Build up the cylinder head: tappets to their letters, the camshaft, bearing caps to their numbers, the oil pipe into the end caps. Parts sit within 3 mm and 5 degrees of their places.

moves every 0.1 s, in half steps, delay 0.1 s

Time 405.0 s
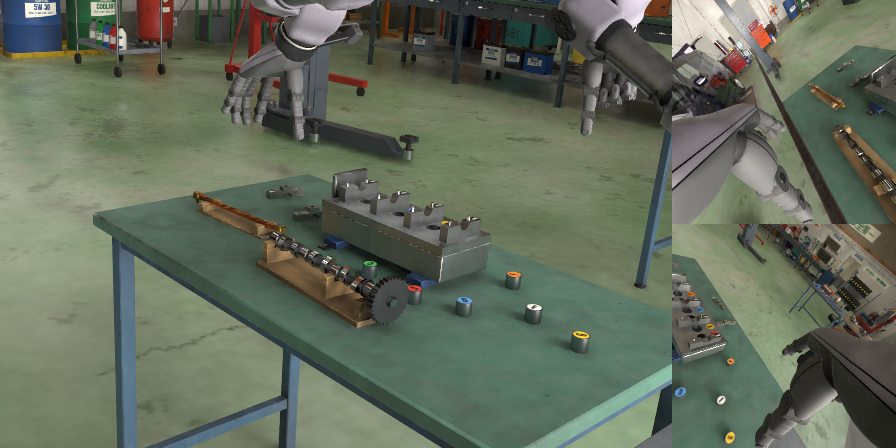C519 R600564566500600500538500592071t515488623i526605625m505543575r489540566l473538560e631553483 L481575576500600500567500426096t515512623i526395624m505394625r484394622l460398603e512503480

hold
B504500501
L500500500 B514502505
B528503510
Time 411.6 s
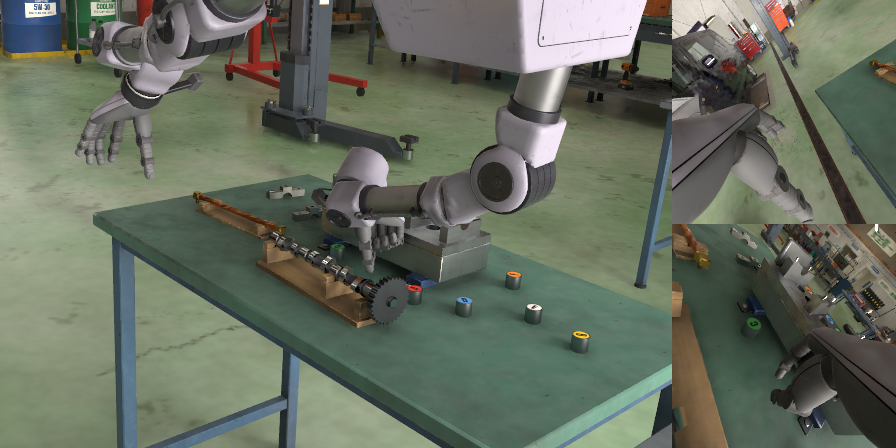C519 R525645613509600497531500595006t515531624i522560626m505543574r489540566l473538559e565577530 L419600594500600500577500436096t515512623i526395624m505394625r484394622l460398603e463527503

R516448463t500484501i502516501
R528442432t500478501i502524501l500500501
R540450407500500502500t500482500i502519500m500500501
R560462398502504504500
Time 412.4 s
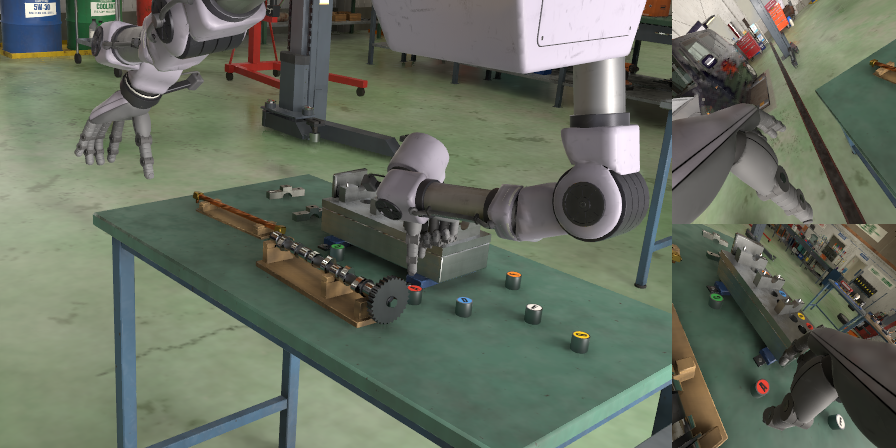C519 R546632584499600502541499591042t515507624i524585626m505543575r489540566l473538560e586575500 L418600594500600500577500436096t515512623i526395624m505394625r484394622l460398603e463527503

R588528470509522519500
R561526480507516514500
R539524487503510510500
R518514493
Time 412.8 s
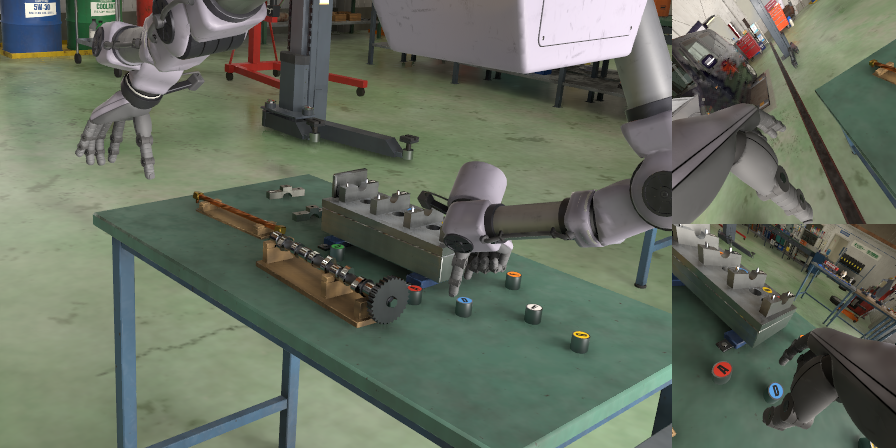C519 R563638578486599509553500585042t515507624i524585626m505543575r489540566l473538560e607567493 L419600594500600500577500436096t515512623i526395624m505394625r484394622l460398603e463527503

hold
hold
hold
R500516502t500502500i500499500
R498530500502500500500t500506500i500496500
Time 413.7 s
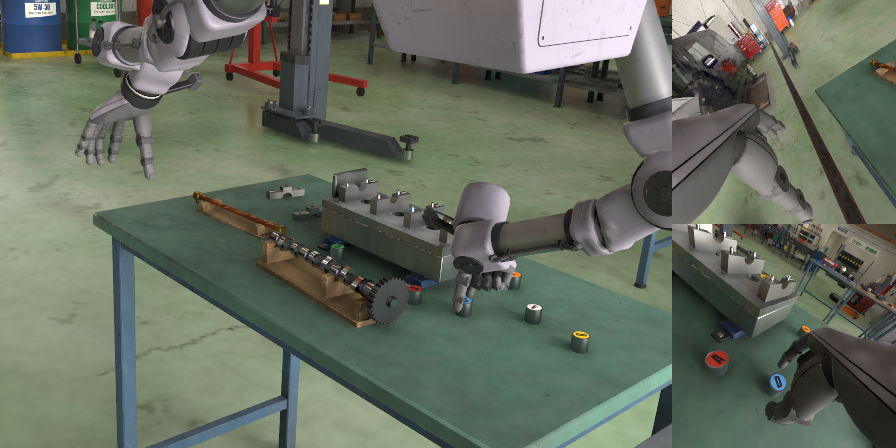C519 R564644578485598510554500584030t515516624i523577626m505543575r489540566l473538560e607567494 L419600594500600500577500436096t515512623i526395624m505394625r484394622l460398603e463527503

Rt500508500i499489500
Rt500509500i499493500
Rt500509500i499493500
Rt500503499i499494498m500500499l500500499
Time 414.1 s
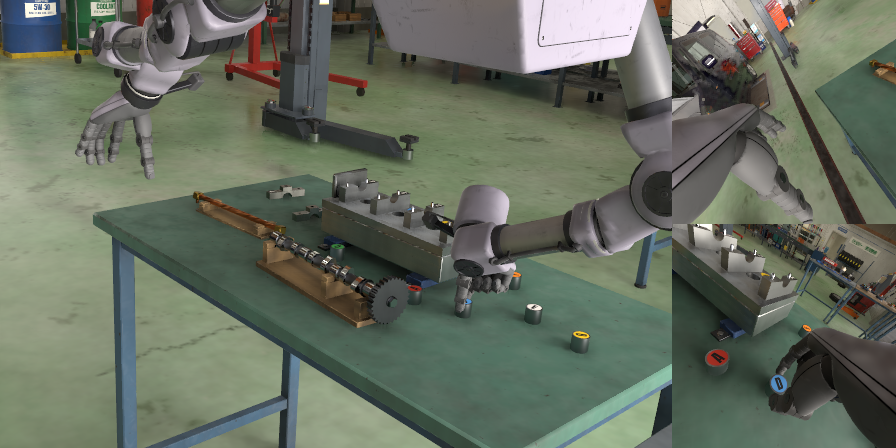C519 R564645578485598510554500584014t515525625i522565626m505543575r489540566l473538560e607567495 L419600594500600500577500436096t515512623i526395624m505394625r484394622l460398603e463527503

R500496502t501508497i499486495m500500497r500500498l500500497
R499470508500502500500t502515495i498480492r500500497
R493440518500506500500t503518495i499483494m500500497r500500497l500500497
R486420537500510500500t503519495i498483494m500500497r500500497l500500498
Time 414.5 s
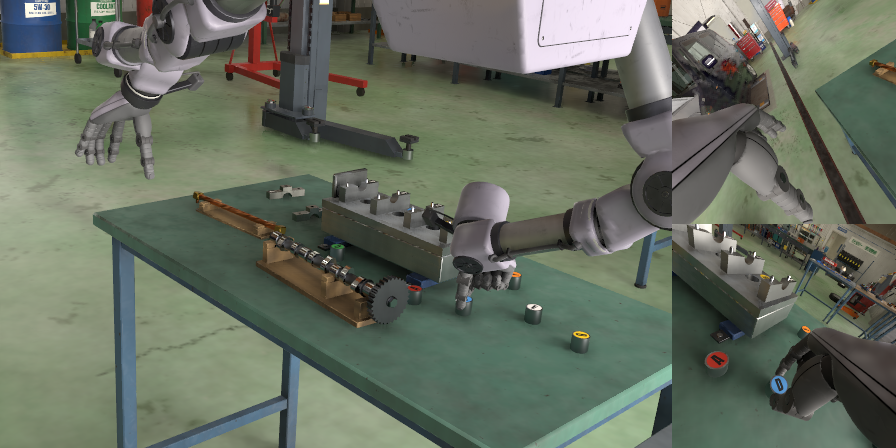C519 R564642578485598510555500584012t514525624i522562625m505544572r489540564l473538557e608567495 L419600594500600500577500436096t515512623i526395624m505394625r484394622l460398603e463527503

R477410554500512500500m500500497r500500497l500500498
R474406562500514500500t504519495m500500497r500500497l500500498
R472406566500516498500m500500497r500500497l500500498
R471420574500514498500
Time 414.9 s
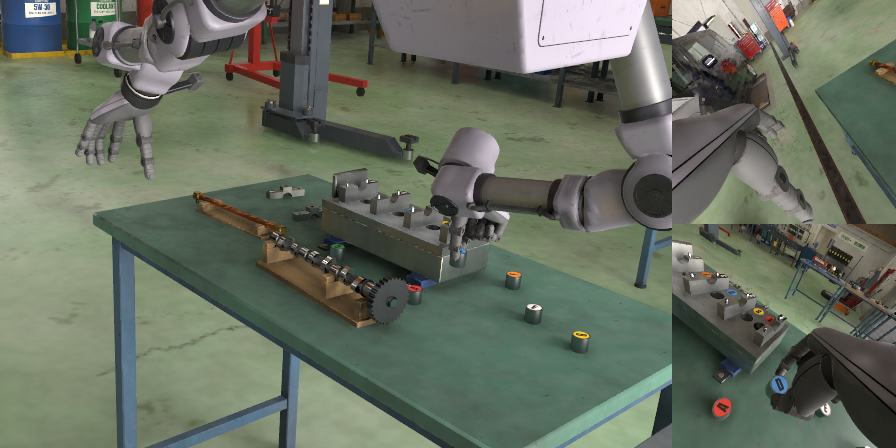C519 R560624589486598511562500579011t513526624i522562625m505544568r489540560l473538555e606570503 L419600594500600500577500436096t515512623i526395624m505394625r484394622l460398603e463527503

R465438586500512500500m500500497r500501498l500501498
R462460599500508500500
R459478607500506500500
R459490605500506500500m500501498r500501499l500501499
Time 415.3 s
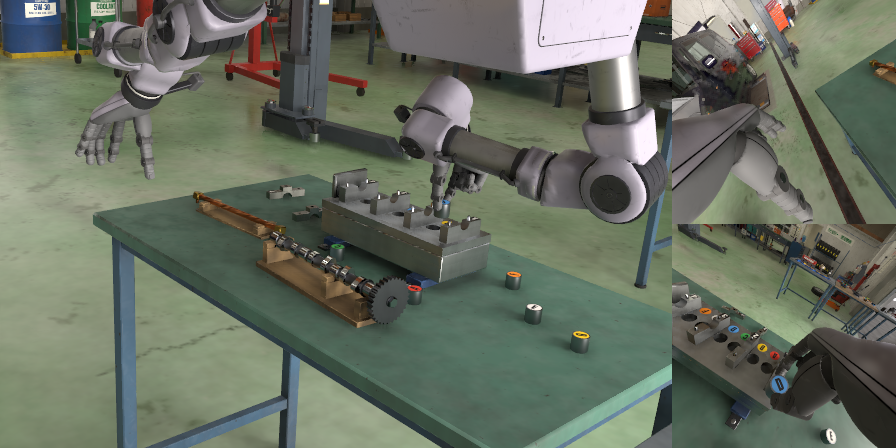C519 R553610607487598512568500573011t514526624i522562626m505544565r488541558l473539552e599574525 L419600594500600500577500436096t515512623i526395624m505394625r484394622l460398603e463527503

R459494605
R460508601500504500500
R462524595502506500500t505519495r500501499l500501499
R470542570502506500500
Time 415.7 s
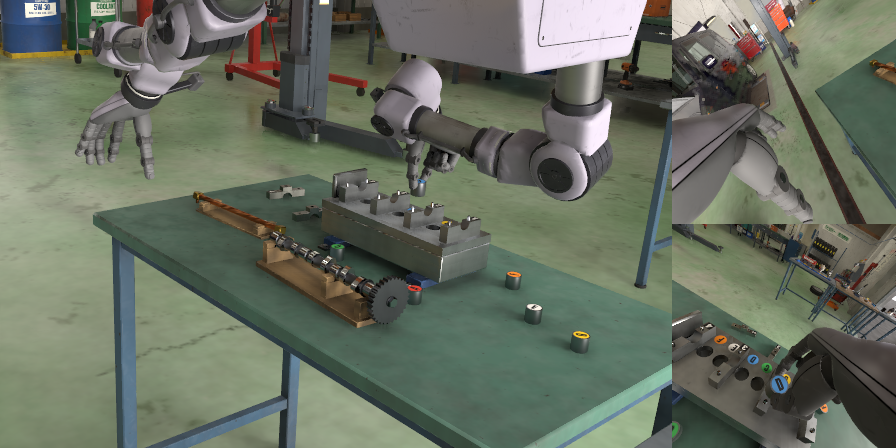C519 R544609630487599512571501570012t514526624i522562626m505545563r488541557l472539551e586573545 L419600594500600500577500436096t515512623i526395624m505394625r484394622l460398603e463527503

R481554545500506500500
R490554525500504500500
R493544512502502500500
R498524504
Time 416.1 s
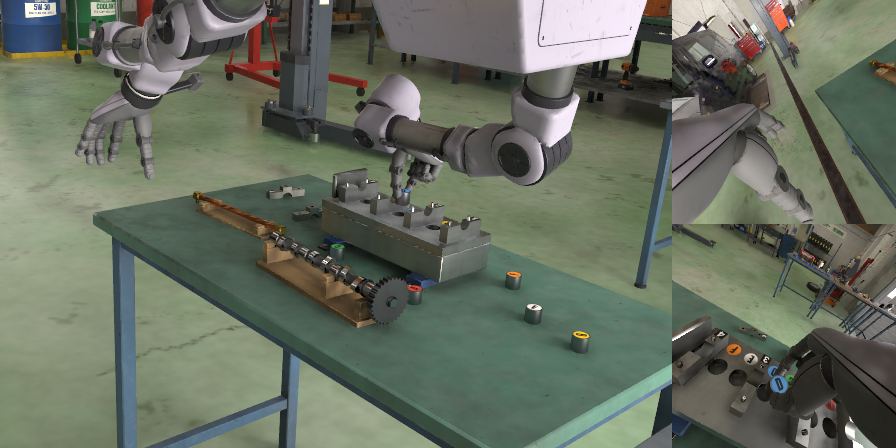C519 R540619642488599512574501567012t514526624i522562626m505545563r488542556l472540551e575572553 L419600594500600500577500436096t515512623i526395624m505394625r484394622l460398603e463527503

hold
hold
hold
hold
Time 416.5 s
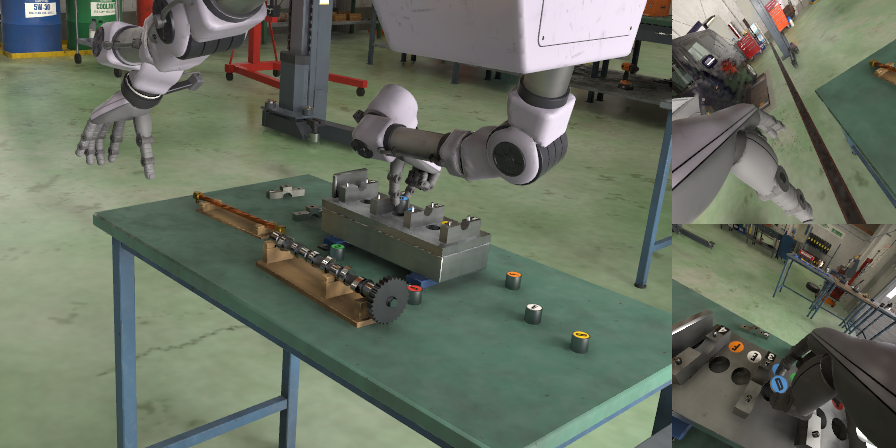C519 R540622643488598513574500567012t515526624i522562626m505545563r488542556l472540551e574572552 L419600594500600500577500436096t515512623i526395624m505394625r484394622l460398603e463527503

R498502502
R498504504
R498506502
R500510500
R500512500
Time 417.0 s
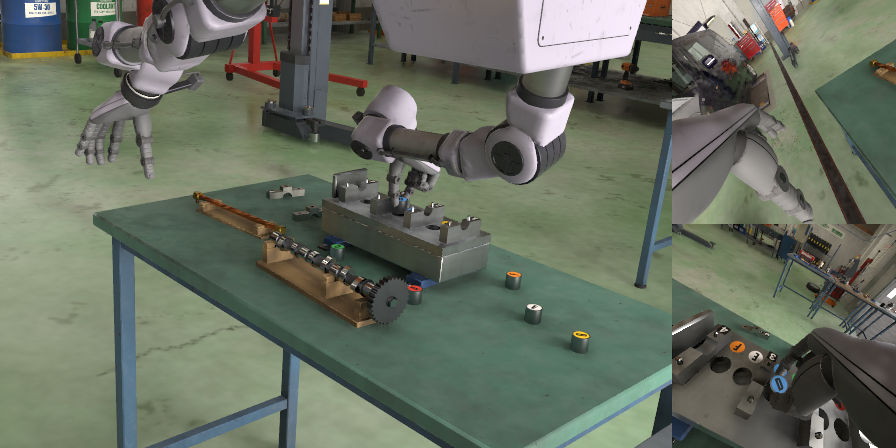C519 R539623644488598513574500567012t515526624i522562626m505545563r488542556l472540551e573572553 L419600594500600500577500436096t515512623i526395624m505394625r484394622l460398603e463527503

R500510500
R500510500
R500512500
R500510500
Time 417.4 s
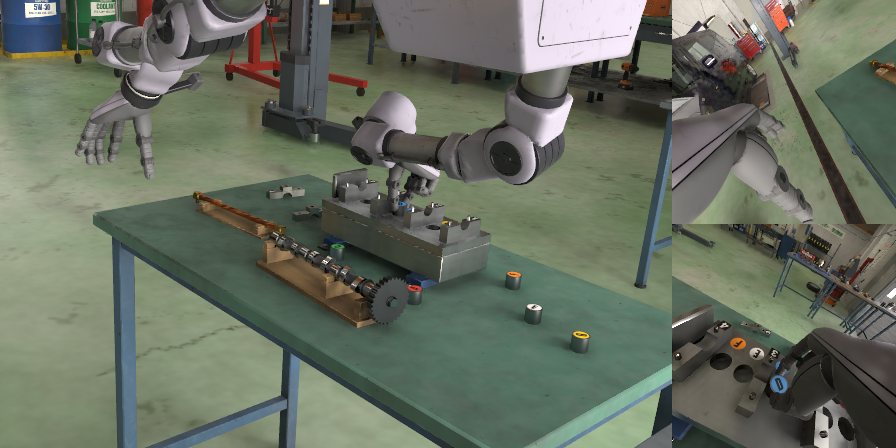C519 R539626643488598513574500567012t515526624i522562626m505545563r488542556l472540551e573572552 L419600594500600500577500436096t515512623i526395624m505394625r484394622l460398603e463527503

R500508500
R500506500
hold
hold
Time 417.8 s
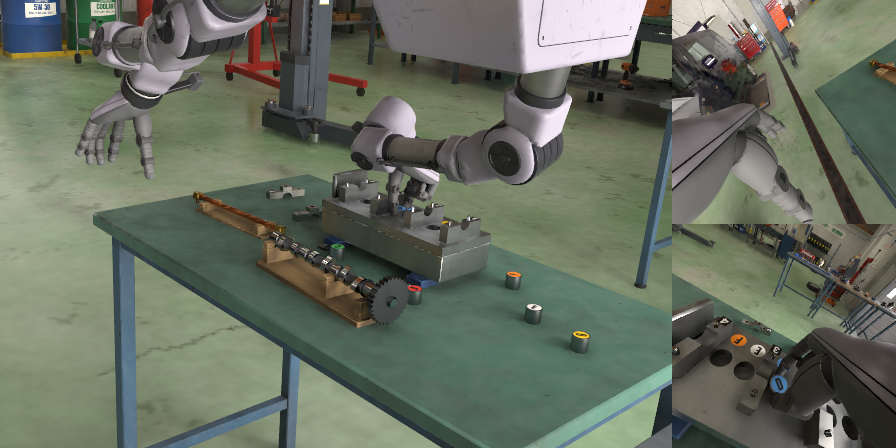C519 R539627643488598513574500567012t514526624i522562626m505545563r488542556l472540551e572572552 L419600594500600500577500436096t515512623i526395624m505394625r484394622l460398603e463527503

Rt502509498i499491497
R500500500t500499500i500499500
R500498500i500501500
hold
Rt501500500i500501500
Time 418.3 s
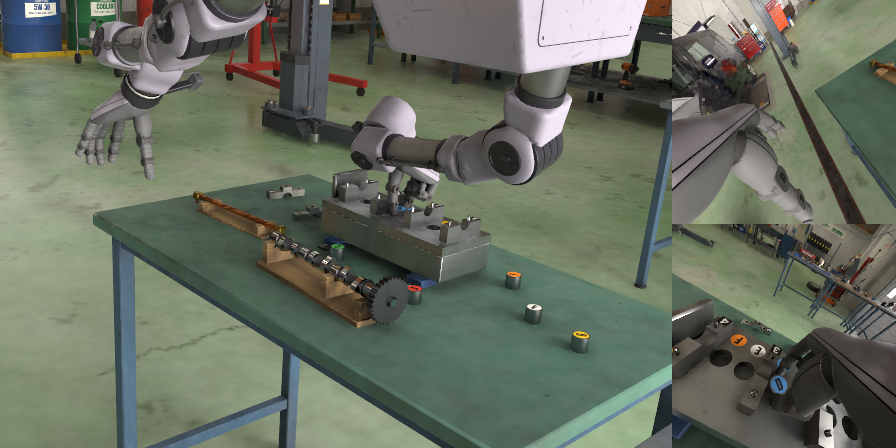C519 R539627643488598513574500567015t514524624i522564626m505545563r488542556l472540551e572572552 L419600594500600500577500436096t515512623i526395624m505394625r484394622l460398603e463527503

Rt500499500
Rt500495500i500505500m500500501
Rt500493500i501508500m500499505r500498505l500499504
Rt501496500m500500506r500498506l501497505
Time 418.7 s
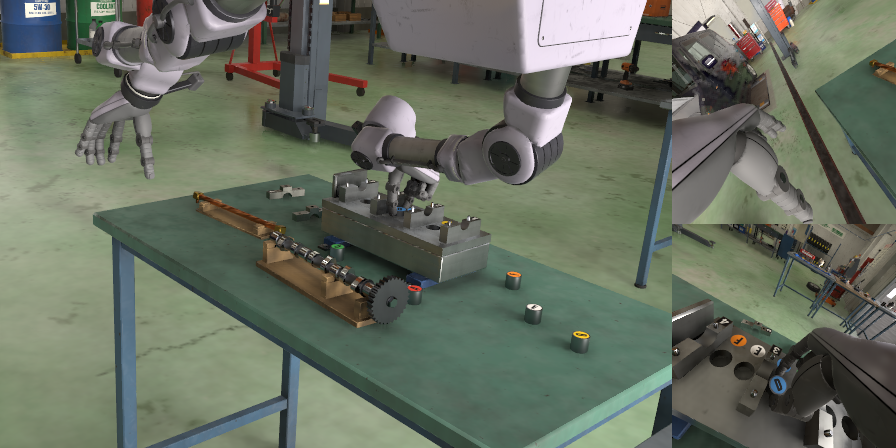C519 R539627643488598513574500567017t514523624i522566626m505545563r488542556l472540551e572572552 L419600594500600500577500436096t515512623i526395624m505394625r484394622l460398603e463527503

Rt500499500m500500506r500498506l501498506
R500498500t500503500i500500499m500500506r500500505l500499504
R505478492t500499500i500502500l500500503
R517450481498502498500t500495500i500506500r500500502l500500502
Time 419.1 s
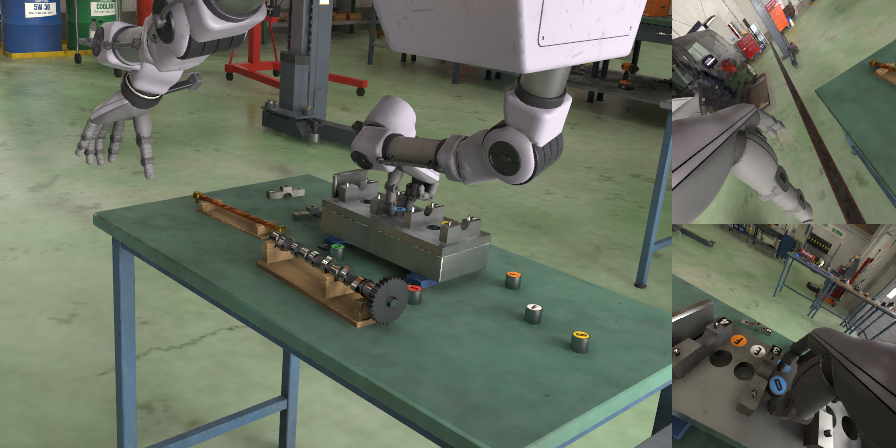C519 R539627643488598513574500567024t515519624i523572626m505544571r489540563l473538557e572572552 L419600594500600500577500436096t515512623i526395624m505394625r484394622l460398603e463527503

R535436458498504498500t500491500i501509500m500500501r500500501
R552434437496504498500t500489500i501511500r500500501l500500501
R565442420494504496500m500500501
R569452413494506496500
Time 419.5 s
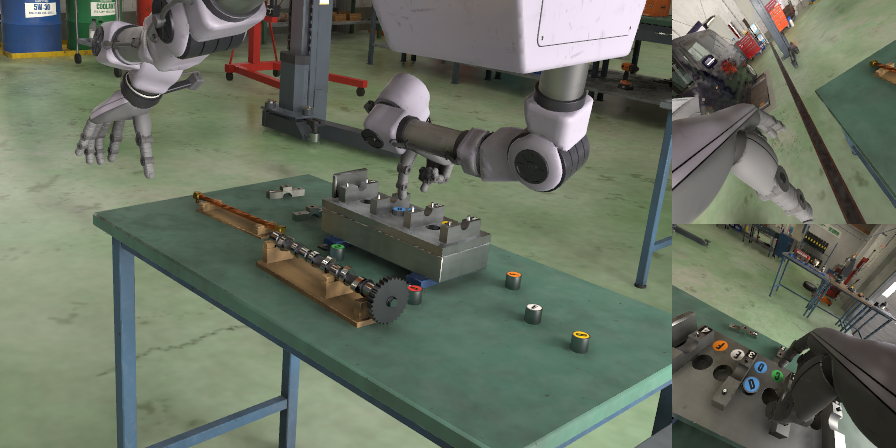C519 R546614635489599512576500565036t515512624i524582626m505544574r489540566l473538559e584573548 L419600594500600500577500436096t515512623i526395624m505394625r484394622l460398603e463527503

R570482411494508494500i500501500
R572518409492510493500
R568544411490512493500
R569554413488512493500
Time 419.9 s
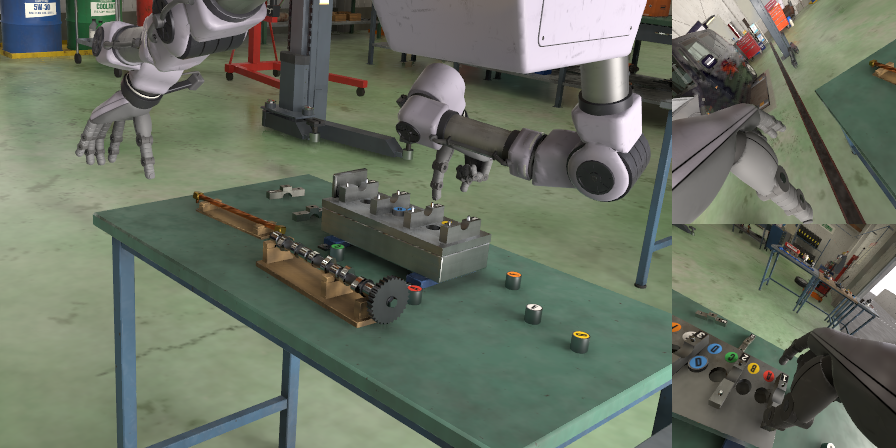C519 R561610615494599508579500561043t515507624i524585626m505544574r489540566l473538560e601572538 L419600594500600500577500436096t515512623i526395624m505394625r484394622l460398603e463527503

R567558416490512493500
R567558416490512493500
R567558416490512495500
R567558418490510495500
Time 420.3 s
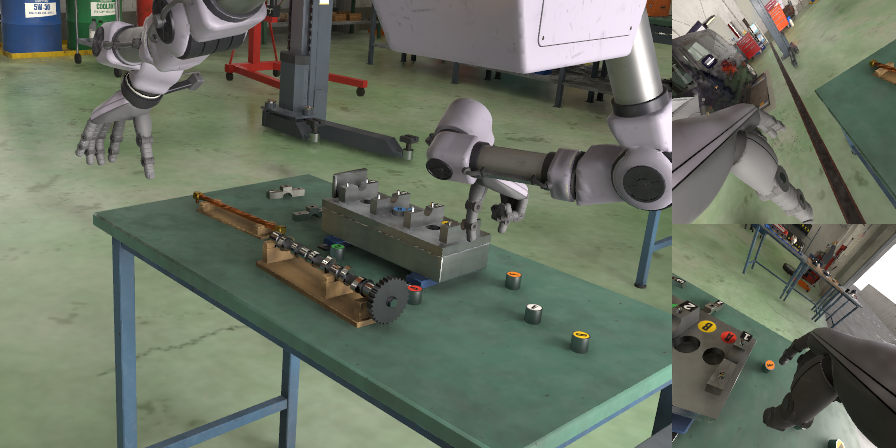C519 R576623596499600501584500554043t515507624i524585626m505544574r489540566l473538560e612569523 L419600594500600500577500436096t515512623i526395624m505394625r484394622l460398603e463527503

R559552426492510495500
R550546435492508495500
R537538452494506494500
R524530470496504496500 L500500500
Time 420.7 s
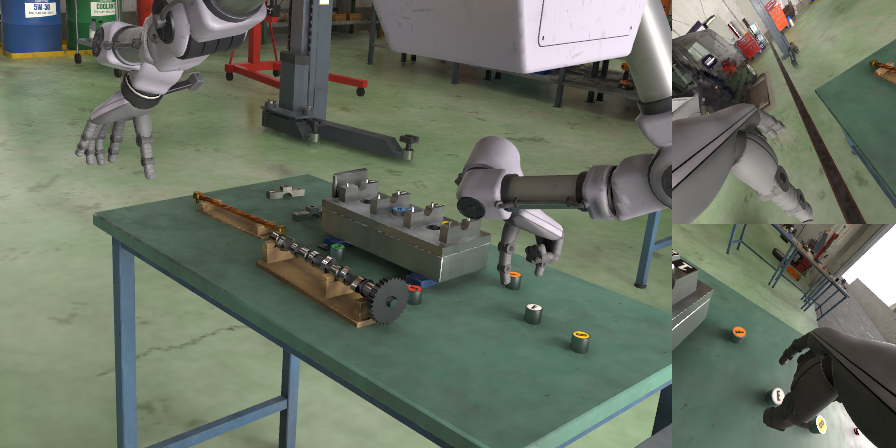C519 R589634579503600494588500547043t515507624i524585626m505544574r489540566l473538560e618565511 L419600594500600500577500436096t515512623i526395624m505394625r484394622l460398603e463527503

R513520483
hold
R502500500
hold
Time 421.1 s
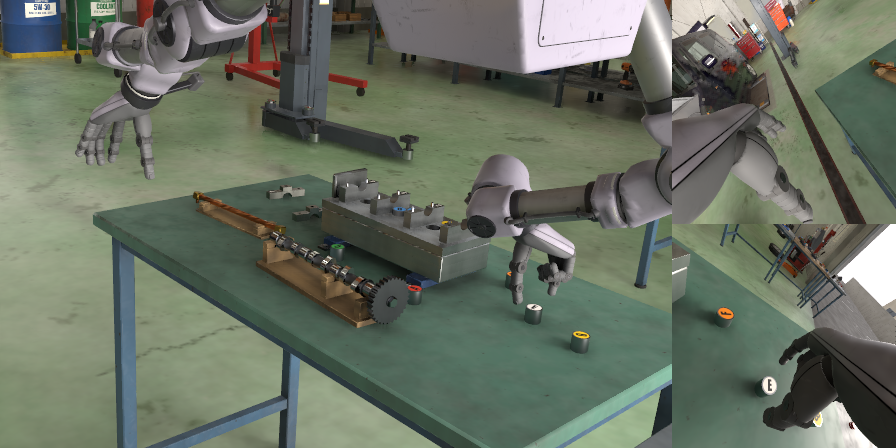C519 R592638575504600492589500546043t515507624i524585626m505544574r489540566l473538560e618565508 L419600594500600500577500436096t515512623i526395624m505394625r484394622l460398603e463528503

R500500500
hold
R498504500t501501500i500498500
R500518502t500505500i499495500
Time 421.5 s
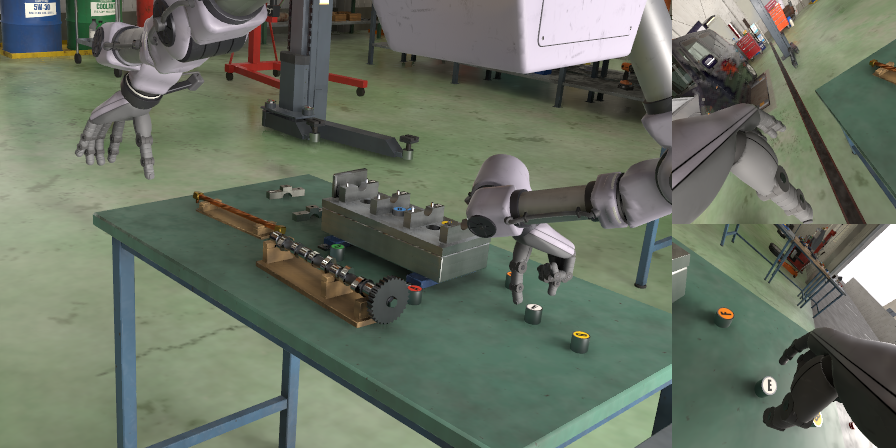C519 R592639575504600492589500546043t515507624i524585626m505544574r489540566l473538560e619565508 L419600594500600500577500436096t515512623i526395624m505394625r484394622l460398603e463528503

R500530502t500508500i499492500
R500528500t500510500i499490500
R500520498t500509500i499489500
R500510500t500508500i499489500
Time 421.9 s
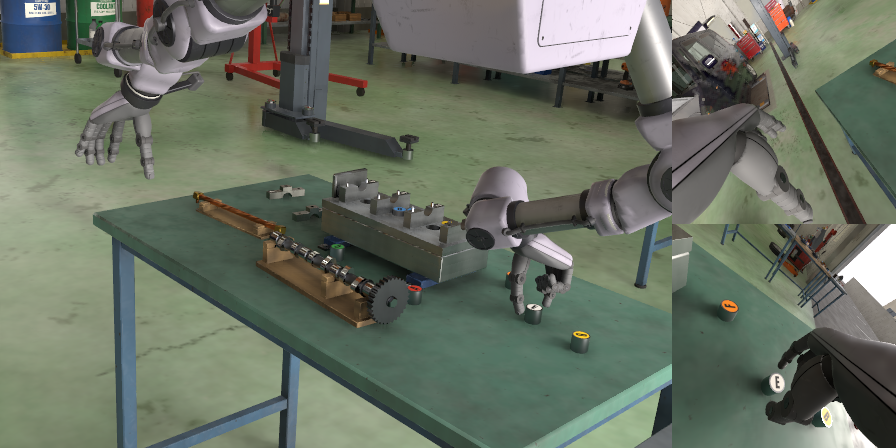C519 R592644575504600492589500546028t515516624i523575626m505544574r489540566l473538560e616566508 L419600594500600500577500436096t515512623i526395624m505394625r484394622l460398603e463528503

R500504502t500508500i499489500
Rt500509500i499494500
Rt500510500i499494500
Rt500503499i499493498m500500499
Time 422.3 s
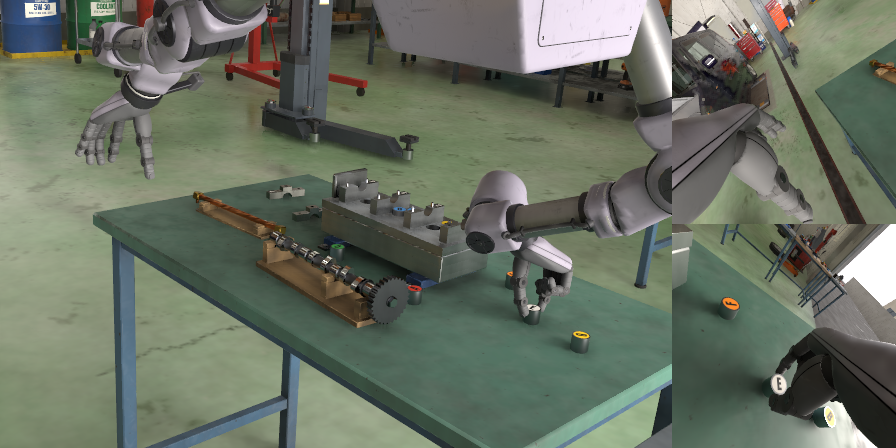C519 R592645575504600492589500546014t515525625i522565626m505544574r489540566l473538560e616566508 L419600594500600500577500436096t515512623i526395624m505394625r484394622l460398603e463528503

Rt502508497i499485495m500500497r500500497l500500498
R498492502t502515495i498479492
R491462511t503518495i499483493m500500497r500500497l500500497
R482434525500496500500t503520495i499482494m500500497r500500497
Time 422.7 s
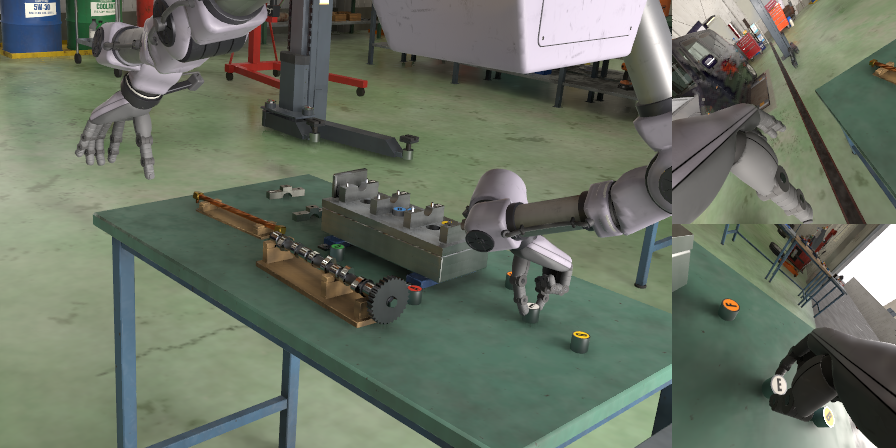C519 R592643575504600492589500546013t514525624i522561625m505544572r489540563l473538558e616566508 L419600594500600500577500436096t515512623i526395624m505394625r484394622l460398603e463528503

R465420544500492500500m500500497l500500498
R452418559500490500500m500500497r500500497l500500498
R444414568500488500500
R446418568500488500500i499481492m500500497r500501497l500501498
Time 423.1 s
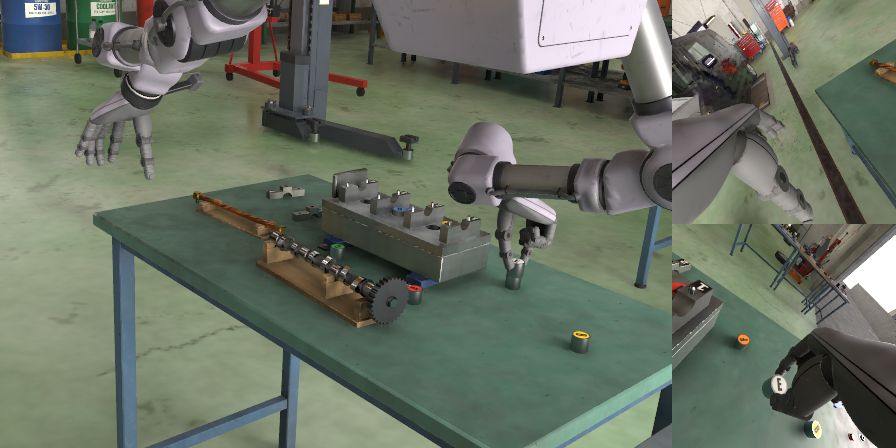C519 R583626586504600493586500551012t514526624i522562626m505544568r489540560l473538555e617567516 L419600594500600500577500436096t515512623i526395624m505394625r484394622l460398603e463528503

R441424572500490500500
R435438578500490500500m500500497r500501498l500501498
R431462585500492500500
R428478591500492500500t504519495m500501498r500501499l500501498
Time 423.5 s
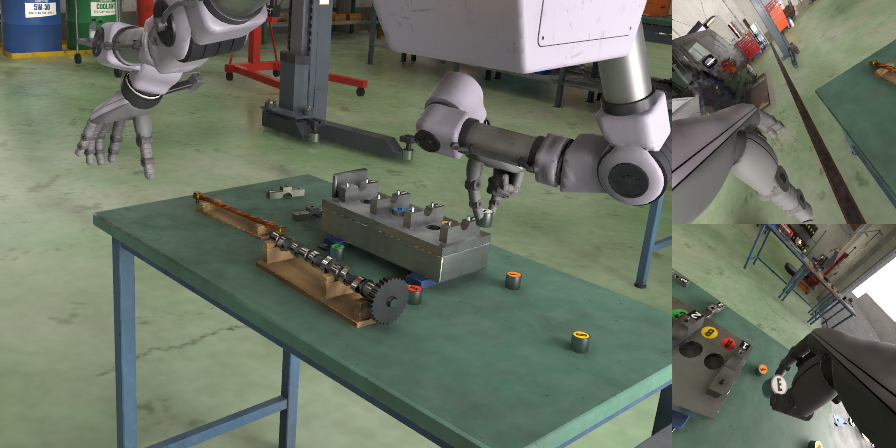C519 R571611602505600493582500558012t514525624i522561626m505544564r488541557l473539553e608570532 L419600594500600500577500436096t515512623i526395624m505394625r484394622l460398603e463528503

R424488593500494500500
R426494591500494500500
R426496593502494500500
R424496593502494500500
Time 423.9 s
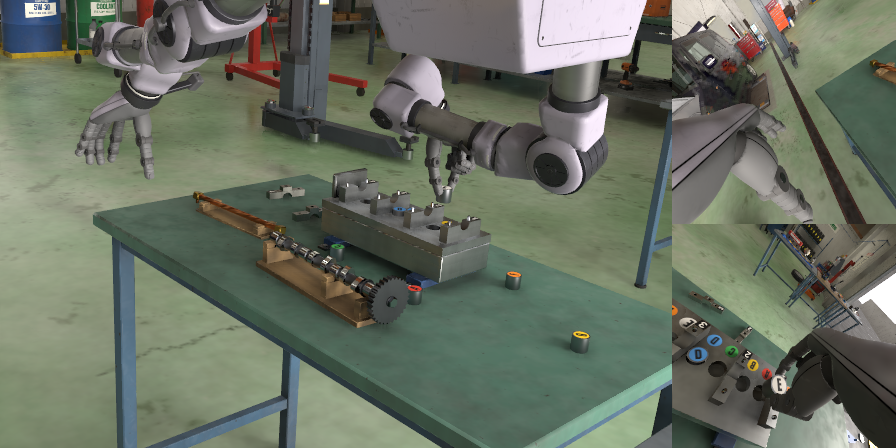C519 R555609623505600492579500561013t514525624i522561626m505545563r488542556l472540551e587573547 L419600594500600500577500436096t515512623i526395624m505394625r484394622l460398603e463528503

R424496593502494500500
R424498591502494500500
R426506589502494502500
R435520580502494502500
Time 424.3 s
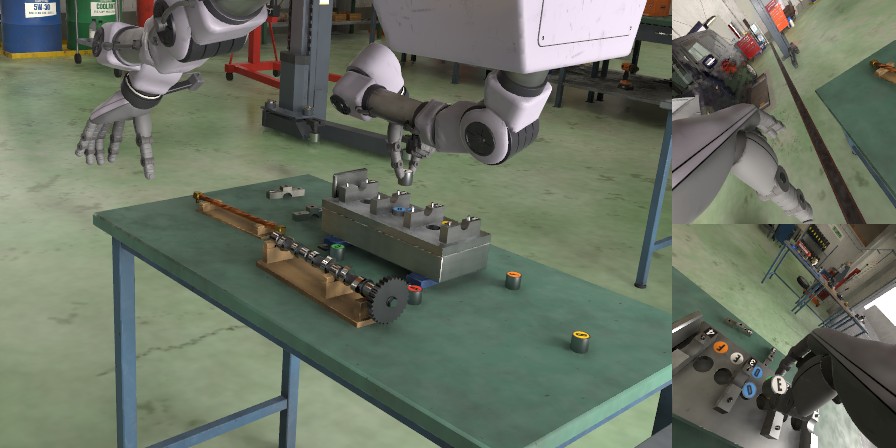C519 R538608644506600493576500565013t514525624i522561626m505545563r488542556l472540551e565567561 L419600594500600500577500436096t515512623i526395624m505394625r484394622l460398603e463528503

R459546549
R481566521502498500500
R496564502
R500548498
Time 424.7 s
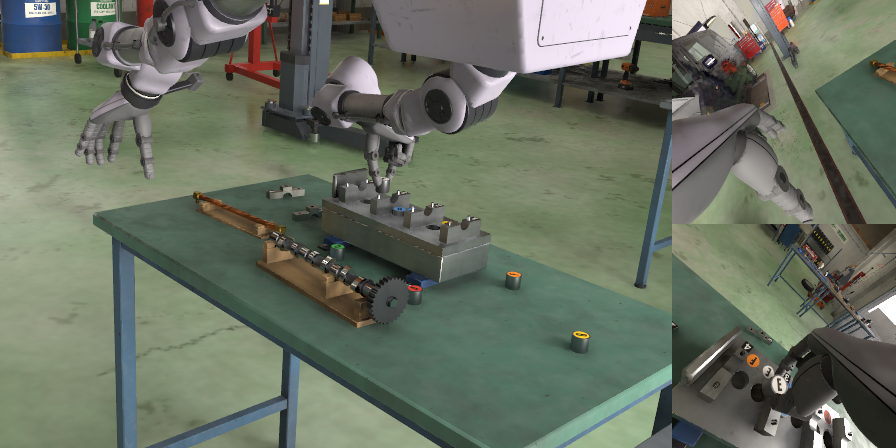C519 R531618653506600492575500566013t514525624i522561626m505545563r488542556l472540551e550559569 L419600594500600500577500436096t515512623i526395624m505394625r484394622l460398603e463528503

R500524500
hold
hold
hold
hold
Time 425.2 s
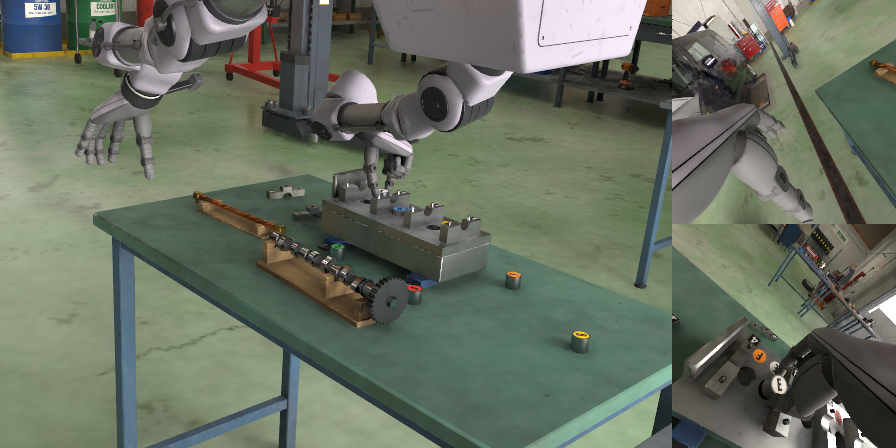C519 R531622653506600493575500567013t514525624i522561626m505545563r488542556l472540551e548558569 L419600594500600500577500436096t515512623i526395624m505394625r484394622l460398603e463528503

hold
R500502500
R498502502
R498504502
R500508502
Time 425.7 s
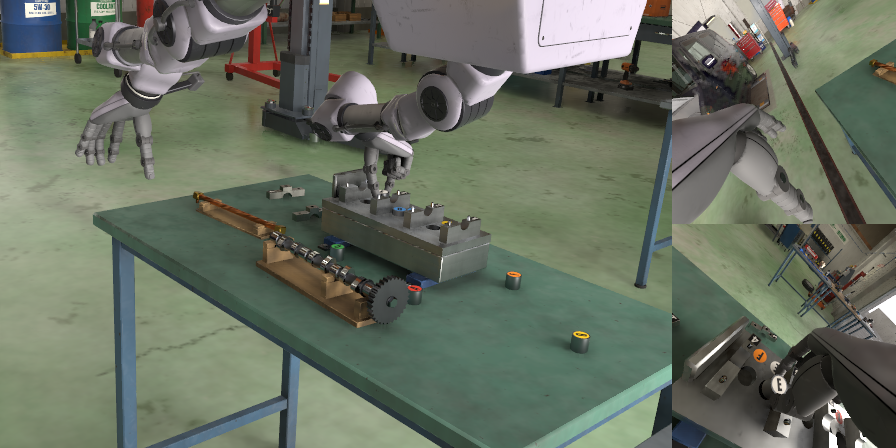C519 R531622654506600493575500567013t514525624i522561626m505545563r488542556l472540551e548558569 L419600594500600500577500436096t515512623i526395624m505394625r484394622l460398603e463528503

R500512500
R500512500
R500510500t505519495r500501499
R500510500
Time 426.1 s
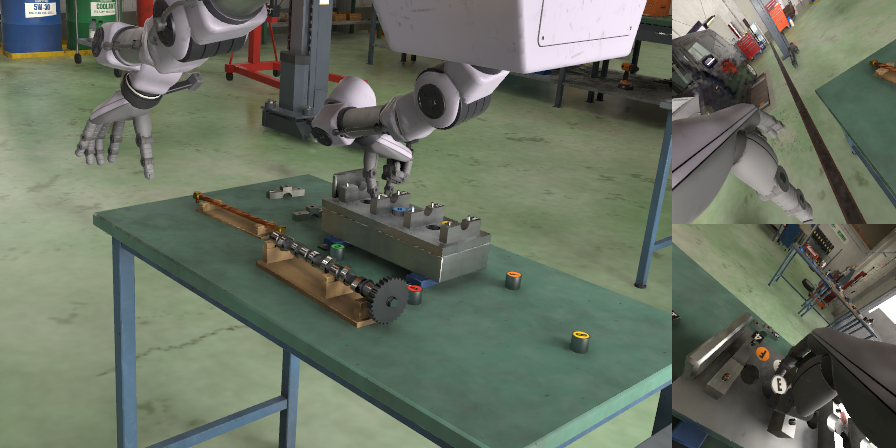C519 R531625653506600493575500567013t514525624i522561626m505545563r488542556l472540551e547557570 L419600594500600500577500436096t515512623i526395624m505394625r484394622l460398603e463528503

R500510502
R500510502
R500508500
hold
